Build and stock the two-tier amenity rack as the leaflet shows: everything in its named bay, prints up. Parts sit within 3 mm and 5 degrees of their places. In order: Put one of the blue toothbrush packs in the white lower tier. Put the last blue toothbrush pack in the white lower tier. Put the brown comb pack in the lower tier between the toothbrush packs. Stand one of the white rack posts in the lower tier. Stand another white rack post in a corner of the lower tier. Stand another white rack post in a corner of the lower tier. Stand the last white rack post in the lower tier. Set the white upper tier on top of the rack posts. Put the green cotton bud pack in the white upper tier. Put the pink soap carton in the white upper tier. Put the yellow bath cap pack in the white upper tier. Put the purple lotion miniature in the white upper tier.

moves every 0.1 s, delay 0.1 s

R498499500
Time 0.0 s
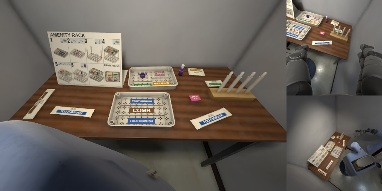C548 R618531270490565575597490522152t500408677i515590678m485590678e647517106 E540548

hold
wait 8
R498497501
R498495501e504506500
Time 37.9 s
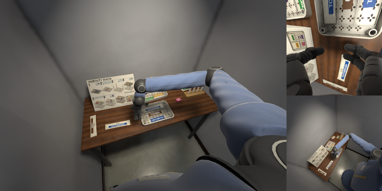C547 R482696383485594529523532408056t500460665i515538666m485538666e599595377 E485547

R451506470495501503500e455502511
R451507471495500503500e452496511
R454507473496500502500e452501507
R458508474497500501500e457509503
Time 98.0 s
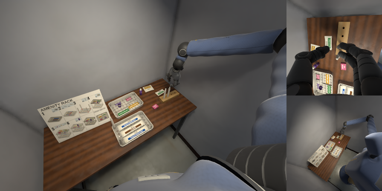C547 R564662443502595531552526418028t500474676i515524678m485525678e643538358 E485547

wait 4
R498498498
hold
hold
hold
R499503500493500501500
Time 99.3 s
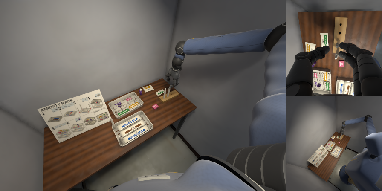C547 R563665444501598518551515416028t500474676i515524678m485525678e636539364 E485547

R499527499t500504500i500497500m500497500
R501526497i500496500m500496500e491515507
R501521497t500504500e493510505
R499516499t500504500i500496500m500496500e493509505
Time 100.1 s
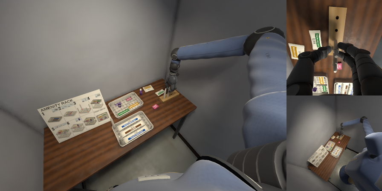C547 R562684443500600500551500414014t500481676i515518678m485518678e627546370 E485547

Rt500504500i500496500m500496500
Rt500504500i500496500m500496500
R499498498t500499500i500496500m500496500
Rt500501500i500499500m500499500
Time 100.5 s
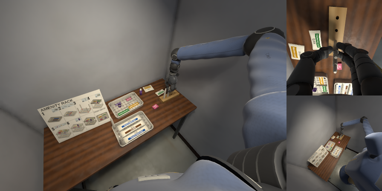C547 R563684444500600500551501414007t500485677i515514678m485515678e627547370 E485547

Rt500504498i500498499m500498499
Rt500507497m500498498
Ri500497498
R499497499t500506498i500496499m500496499
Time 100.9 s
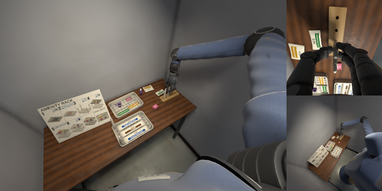C547 R563684443500600500551500414005t500486676i515513678m485514678e627547370 E485547

R499491499
R499484498
R500475496
R500471491501500500500
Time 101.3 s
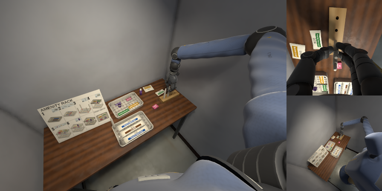C547 R562681443500600500551501414004t500487676i515513678m485514678e628545369 E485547

R498470475506500499500
R495475457512500499500
R487482446516500499500e538497471
R479490445518500500500e530501476
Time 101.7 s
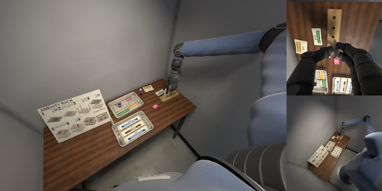C547 R562671437500600507551505414004t500487676i515513678m485514678e639541362 E485547

R471495446516500501500e517504486
R469498448511500502500e509506493
R468500449505500502500e498504502
R469501450501500502500
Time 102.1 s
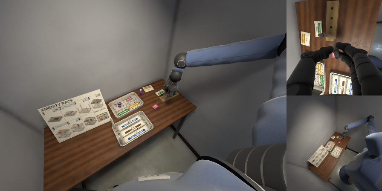C547 R552668413499595532551528419004t500487676i515513678m485514678e646541357 E485547

R468502451498500502500
R468502451497500502500
R468503452494499501500e477500518
R467504452490499501500e472498520
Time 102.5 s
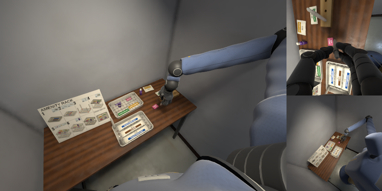C547 R541668395497595532550529419004t500487676i515513678m485514678e640542361 E485547

R467504453485500500500
R468504454483500499500
R470503455484499498500
R473504458486499497500e468501519
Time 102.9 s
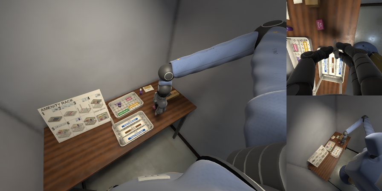C547 R528670376497598518551517415004t500487676i515513678m485514678e626541371 E485547

R479503467490500498500
R486501478495500499500
R493500488
R498499496499500500500
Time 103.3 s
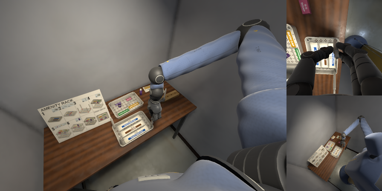C547 R518672359500600502551502414004t500487676i515513678m485514678e614542377 E485547

hold
hold
hold
hold
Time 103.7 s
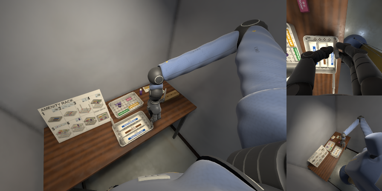C547 R518673358500600501551501414004t500487676i515513678m485514678e613542378 E485547

hold
R498503499498500500500
R498507499496500500500
R499505499496500499500
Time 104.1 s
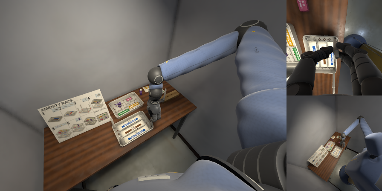C547 R517674358500600499551499414004t500487676i515513678m485514678e613542378 E485547

R499501499t500504499i500495498m500495498
R499499498500500500500
hold
hold
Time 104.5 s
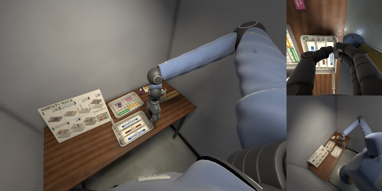C547 R517675358500600496551497414004t500486677i515513678m485513678e612544378 E485547

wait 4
R499499499
hold
hold
hold
R500503498502500501500
R501507498504500502500
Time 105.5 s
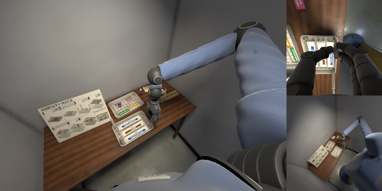C547 R517675358500600496551497414004t500486677i515513678m485513678e613544378 E485547

R501510498
R500511499502500501500
R498511499
R499510499e500507500
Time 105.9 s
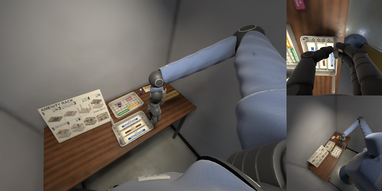C547 R518679358498600500551501414004t500486677i515513678m485513678e614547378 E485547

R499509499e500505500
R499507499
hold
R500500498
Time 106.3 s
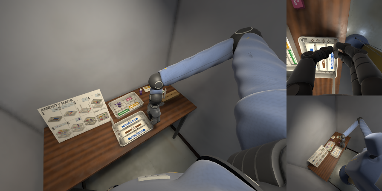C547 R517683358498600500551501414004t500486677i515512678m485513678e613549378 E485547

hold
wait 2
R499500499t500502499i500499499m500498499
Rt500499500i500499500m500499500
Rt500498500i500502500m500502500
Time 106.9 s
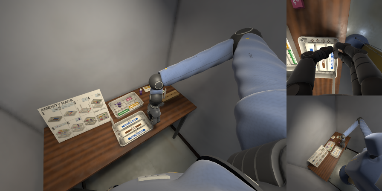C547 R517683358498600500551501414004t500486677i515512677m485513677e613549378 E485547

Rt500497500i500503500m500503500
Rt500497500i500505500m500505500
Rt500495500i500506500m500506500
Ri500504501m500504501
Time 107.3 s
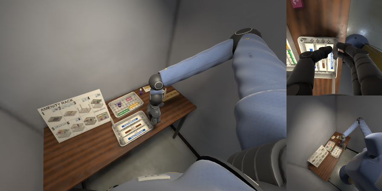C547 R517684358498600500551501414010t500483677i515515677m485515677e613549378 E485547

Rt500498500
R499494499t500494500i500506501m500506501
R499486499m500505500
R499477499i500505500
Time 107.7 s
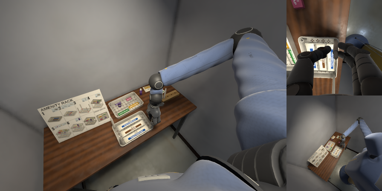C547 R517682358498600500551501414021t500477677i515521678m485521678e613549378 E485547

R499469498
R502462502501500500500e512475492
R505458510503500500500e517471489
R510461521507500500500e522475486
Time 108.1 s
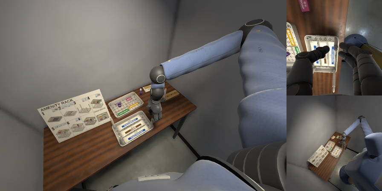C547 R518669359497600502551503414028t500474677i515524678m485524678e616541376 E485547

R516469532512500501500e529484482
R520479541516501502500e535493479
R522486546516501501500e533500480
R522491547514500500500e530503481
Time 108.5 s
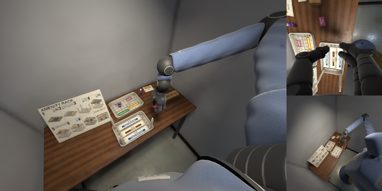C547 R525658375495598519551519416028t500474677i515524678m485524678e626534370 E485547

R522495548510500499500e528505482
R522498549507500499500e525506483
R522499550504501499500
R522501549502501498500
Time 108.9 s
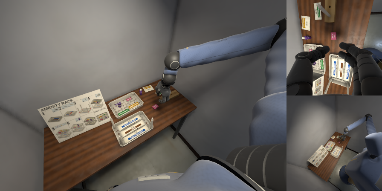C547 R534657396496595531551529419028t500474677i515524678m485524678e636535363 E485547

R523503549501500498500
R522504549500500498500e506505496
R522505548499500498500e502504499
R521506548e499504501
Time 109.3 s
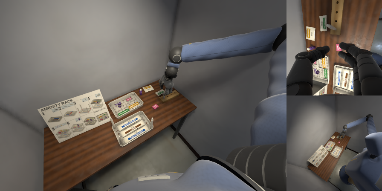C547 R544659417498595530551527418028t500474677i515524678m485524678e640537360 E485547

R520507544501501499500
R517506536
R512504524
R506502513
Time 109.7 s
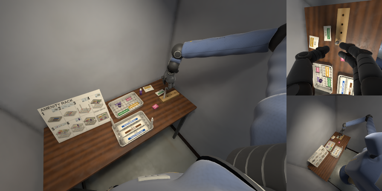C547 R551661433500596529551525418028t500474677i515524678m485524678e640538360 E485547

hold
R499498500
hold
hold
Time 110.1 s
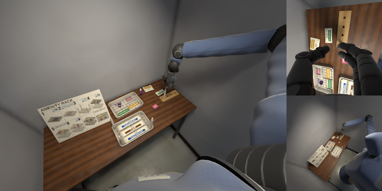C547 R553662437500595530551526418028t500474677i515524678m485524678e640538361 E485547

hold
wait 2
R499503499493499499500
R498509501486499499500
R497516503480499499500
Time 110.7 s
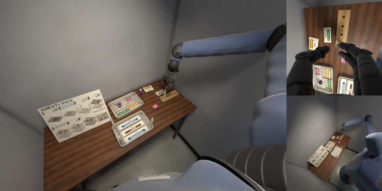C547 R553663437500596527551523417028t500474677i515524678m485524678e639538362 E485547

R497522503479500500500
R497526502485500500500e471511520
R499528499t500504500i500496500m500496500e482512512
R500525498t500503499i500497499m500498499e492514506
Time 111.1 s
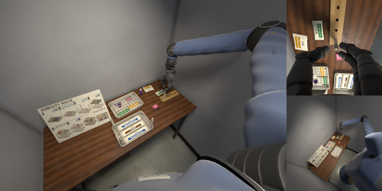C547 R552674437500600500552500414028t500474677i515524678m485524678e627541370 E485547

R501521497t500504500i500497500m500497500e495515504
R500516498t500505500i500495500m500495500
R499512499
R499506499t500505500i500495500m500495500
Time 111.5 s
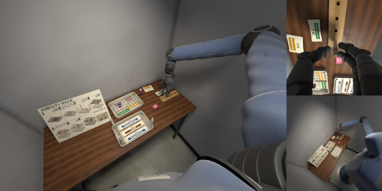C547 R552683437500600500552500415018t500479677i515520678m485520678e624546372 E485547

Rt500505500i500495500m500495500
Rt500505500i500495500m500495500
Rt500505500i500495500m500495500
Rt500505500i500495500m500495500
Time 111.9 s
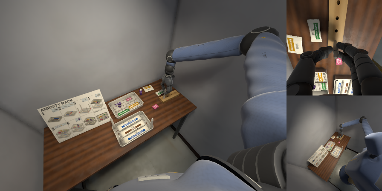C547 R552684437500600500552500415007t500485677i515514678m485515678e624547372 E485547

Rt500502499i500498499m500499499
Rt500504497i500497498m500497498
Rt500506497i500496498m500496498
Ri500496498
Ri500495499
hold
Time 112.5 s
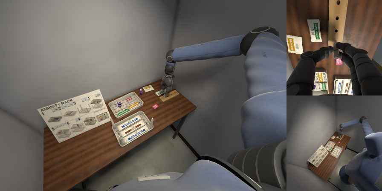C547 R552684437500600500552500414004t500486676i515513678m485513678e624547372 E485547

R499498499
hold
R499497499
hold
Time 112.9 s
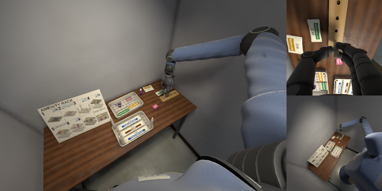C547 R552684437500600500552500414004t500486676i515513678m485513678e624547372 E485547

hold
hold
R499492499
R499484498
R498475498
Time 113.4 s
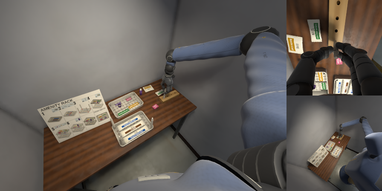C547 R552683437500600500552500415004t500486676i515513678m485513678e624546372 E485547

R495470494501500500500
R481469485505500500500
R468472473510500501500e508490494
R458480465515500502500e508492494
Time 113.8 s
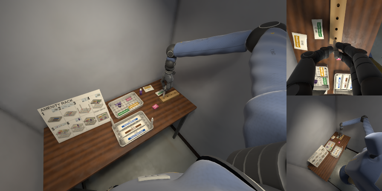C547 R549672435500600503552503414004t500486676i515513678m485513678e627541370 E485547

R455488462518500502500
R454496462515500503500
R453498464510500504500
R454502465501500503500e477504514
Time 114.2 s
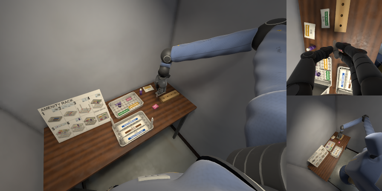C547 R531667421497596526552524418004t500486676i515513678m485513678e628539370 E485547

R454504466494500501500e467502519
R453504466487499499500e458501522
R454505467483499498500e453503522
R457507468484500497500e452504520
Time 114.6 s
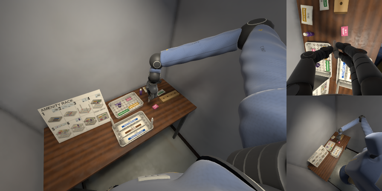C547 R515669409495597524551523417004t500486676i515513678m485513678e614540377 E485547

R461507471487500497500e455506517
R470506478491500498500
R481503485495500499500
R492502491
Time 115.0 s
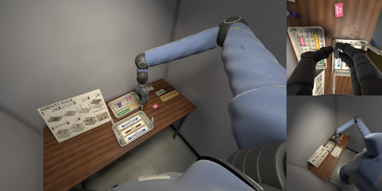C547 R497671395500600503552502414004t500486676i515513678m485513678e596541384 E485547

R497500496
hold
hold
hold
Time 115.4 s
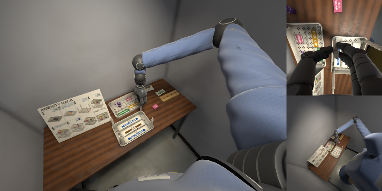C547 R495672393500600501552501414004t500486676i515513678m485513678e593542385 E485547

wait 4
R500499498
hold
hold
hold
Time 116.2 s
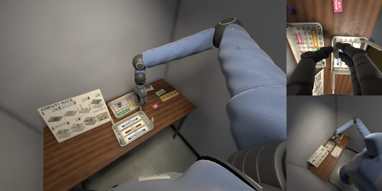C547 R495672393500600501552501414004t500486676i515513678m485513678e593542385 E485547

R500502499499500498500
R500506500498500497500
hold
R499501499
hold
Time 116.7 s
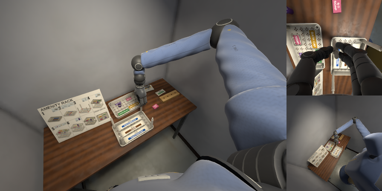C547 R495674393502600499552498414004t500486676i515513678m485513678e591543386 E485547

hold
hold
R499498499500500499500
Ri500495497
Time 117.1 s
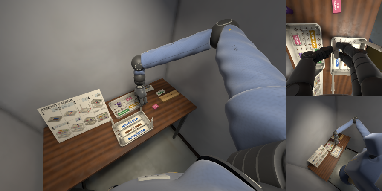C547 R495674393502600499552498414004t500486676i515513678m485513678e591543386 E485547

hold
hold
hold
R499505499500501501500
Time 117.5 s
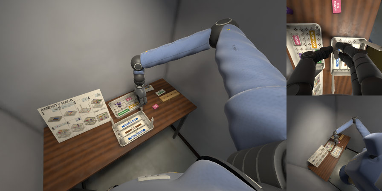C547 R495674393503600499552497414004t500486676i515512678m485513678e590543386 E485547

R498512499
R499516499
R499515499
R500514498i500498500m500495498
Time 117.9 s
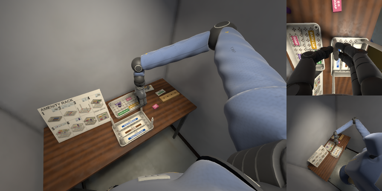C547 R495678393502600498551498414003t500487676i515511677m485513678e590546386 E485547

R500512498
R499507499
hold
hold
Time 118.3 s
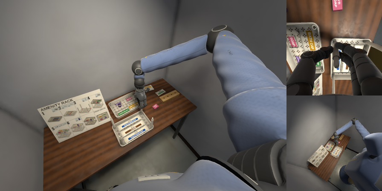C547 R495683393502600498551497414002t500487676i515511677m485513677e589549386 E485547

hold
hold
R500495498
R500490499
